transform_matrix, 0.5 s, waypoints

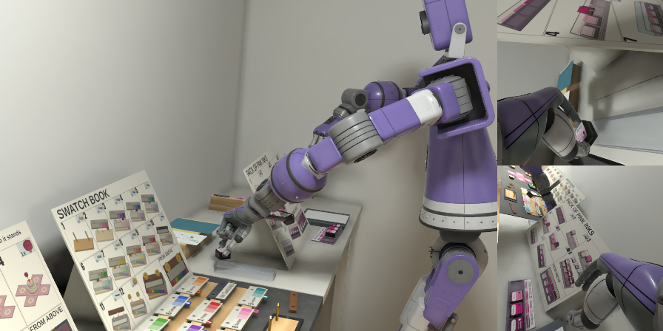R 369 -240 244, 0 0 -100, 71 71 0, 42, tips 16 19 124, 24 75 125, 6 76 125, -10 40 66. L 519 296 60, 37 29 -88, -62 78 0, 16, tips 12 -25 124, 15 -68 125, 6 -45 63, -10 -43 56. Base. Camera 19 1800 625, 28 -94 -21, -95 -30 8
right matrix: -0.705 0.709 -0.001 0.369 0.709 0.705 -0.001 -0.240 0.000 -0.001 -1.000 0.244; gripper: 0.042; thumb: 0.016 0.019 0.124; index: 0.024 0.075 0.125; middle: 0.006 0.076 0.125; ring: -0.010 0.040 0.066
left matrix: -0.693 -0.621 0.366 0.519 -0.548 0.784 0.290 0.296 -0.467 0.000 -0.884 0.060; gripper: 0.016; thumb: 0.012 -0.025 0.124; index: 0.015 -0.068 0.125; middle: 0.006 -0.045 0.063; ring: -0.010 -0.043 0.056
base: 0.000 0.000 0.000

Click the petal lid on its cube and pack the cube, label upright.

right matrix: -0.705 0.709 -0.002 0.369 0.709 0.705 -0.002 -0.240 0.000 -0.003 -1.000 0.243; thumb: 0.016 0.018 0.124; index: 0.024 0.076 0.125; ring: -0.010 0.041 0.065
left matrix: -0.798 -0.421 0.430 0.361 -0.371 0.907 0.200 0.318 -0.474 0.000 -0.880 0.054; gripper: 0.001; thumb: 0.014 -0.045 0.118; index: 0.018 -0.047 0.119; ring: -0.010 -0.042 0.056
